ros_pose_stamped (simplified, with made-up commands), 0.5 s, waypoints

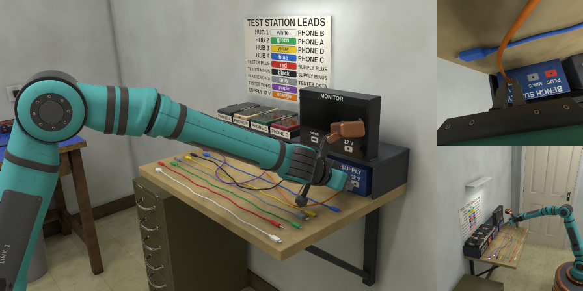R 962 -288 41, 85 -5 -53, 6 100 1, 10. Camera 67 -878 535, 59 74 -33, 77 -64 -7
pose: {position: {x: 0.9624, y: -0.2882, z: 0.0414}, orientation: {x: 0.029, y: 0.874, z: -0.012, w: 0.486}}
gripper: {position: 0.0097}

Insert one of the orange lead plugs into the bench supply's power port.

pose: {position: {x: 0.9756, y: -0.2887, z: 0.0417}, orientation: {x: 0.029, y: 0.874, z: -0.012, w: 0.486}}
gripper: {position: 0.0004}
